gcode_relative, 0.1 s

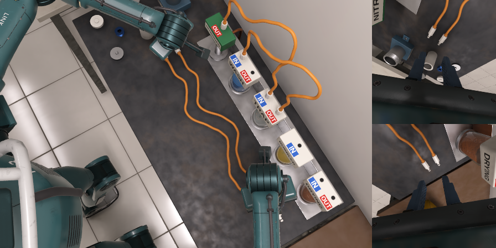R 510 -221 149, 11 -30 -95, 95 -25 19, 32. L 506 268 148, 9 32 -94, -94 -30 -19, 32. Base. Camera 320 -148 1140, 11 20 -97, 87 -50 0

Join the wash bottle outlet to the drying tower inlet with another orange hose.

T1 G91 G1 X-2.4 Y-6.8 Z-10.6 A-4.1 B2.8 C2.6 S32.2
T2 G91 G1 X-2.2 Y5.4 Z-10.9 A4.1 B3.1 C-2.5 S32.2
